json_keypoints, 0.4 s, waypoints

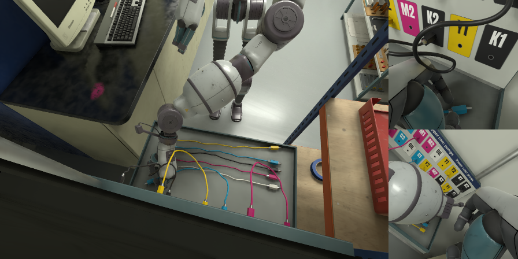R 517 -171 1133, 5 -31 -95, 99 -9 8, 17, tips 24 32 134, 25 84 135, 9 54 93. L 870 -263 823, 24 -53 -81, -80 -59 15, 8, tips 24 -38 133, 26 -78 135, 9 -55 93. Base. Camera 1015 -30 1539, -45 -14 -88, -15 99 -7
{"right": {"points": [512.0, -133.4, 1247.0, 499.3, -168.9, 1131.6, 535.6, -172.3, 1134.5], "thumb": [23.9, 32.3, 133.5], "index": [25.4, 84.2, 135.3], "middle": [8.8, 54.3, 92.6]}, "left": {"points": [840.7, -198.6, 920.4, 858.9, -270.8, 825.3, 881.0, -254.5, 821.2], "thumb": [24.4, -38.4, 132.7], "index": [26.3, -78.4, 134.5], "middle": [8.6, -54.7, 92.8]}, "base": [0.0, 0.0, 0.000]}

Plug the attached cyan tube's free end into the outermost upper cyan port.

{"right": {"points": [511.9, -133.3, 1246.9, 499.1, -168.9, 1131.6, 535.5, -172.3, 1134.4], "thumb": [24.1, 31.6, 133.8], "index": [25.0, 84.8, 135.9], "middle": [8.8, 54.0, 92.0]}, "left": {"points": [821.1, -186.7, 931.7, 838.4, -253.9, 833.0, 856.0, -237.7, 828.1], "thumb": [24.4, -38.3, 133.9], "index": [26.4, -77.3, 135.9], "middle": [8.6, -54.9, 93.0]}, "base": [0.1, 0.0, 0.000]}
